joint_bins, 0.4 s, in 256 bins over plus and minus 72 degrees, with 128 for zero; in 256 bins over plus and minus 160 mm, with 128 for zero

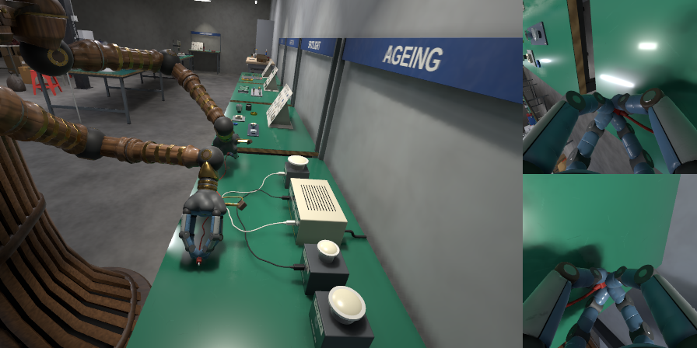R joints -82 56 99 112 81 84 -58, 489 -249 44, -20 -67 -71, -82 -28 50, 6, tips 0 -17 177, 7 -3 170, -1 9 172, -16 5 176. L joints 44 89 -120 103 -130 96 6, 695 421 52, 21 68 -71, 53 -69 -50, 6, tips 0 17 176, 7 3 171, -2 -8 172, -16 -5 176. Torso joints 293. Camera 467 -770 586, 29 83 -48, 95 -29 8

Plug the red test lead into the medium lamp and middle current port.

130 126 123 136 132 118 98 0 129 131 125 126 128 127 128 127 127 130 127 127 118 132 130 138 124 128 123 0 128 125 126 124 128 125 129 131 125 131 129 125 129
